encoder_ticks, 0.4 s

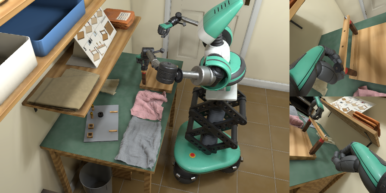R joints -5 66 26 90 128 -69 -70, 477 -418 163, 31 41 -86, 53 68 51, 0, tips 35 65 102, 20 42 64, 5 40 64, -10 38 59, -22 37 55. L joints 124 37 -115 108 99 -38 11, 502 1 175, 1 -1 -100, -54 84 -1, 28, tips 17 -25 124, 24 -63 124, 7 -72 126, -10 -43 56, -22 -42 51. Torso joints 199. Base. Camera 133 1469 1286, 18 -72 -67, -97 -25 0
1987,2795,2346,3077,3510,1267,1248,0,35,65,102,20,42,64,5,40,64,-10,38,59,-22,37,55,3463,2469,743,3273,3173,1614,2173,28,17,-25,124,24,-63,124,7,-72,126,-10,-43,56,-22,-42,51,199,0,0,2048

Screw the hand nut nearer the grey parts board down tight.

1987,2795,2346,3077,3510,1267,1248,0,35,65,103,20,42,64,5,40,64,-9,37,59,-21,37,55,3463,2468,743,3272,3172,1611,2174,57,15,-10,124,24,-83,125,7,-82,125,-10,-41,62,-22,-40,57,199,0,0,2048
